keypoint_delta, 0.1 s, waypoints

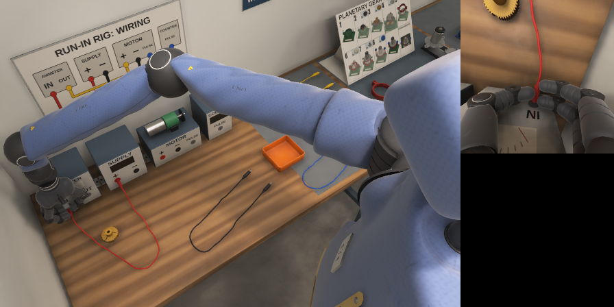R -561 1105 633, -4 100 4, -78 0 -63, 4, tips 0 -15 159, 15 12 160, -15 11 160. Base. Camera 1142, -2 79 62, 100 3 0

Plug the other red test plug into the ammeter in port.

R500501500496499499503499505t500508495i500494498m500496498 B501500499
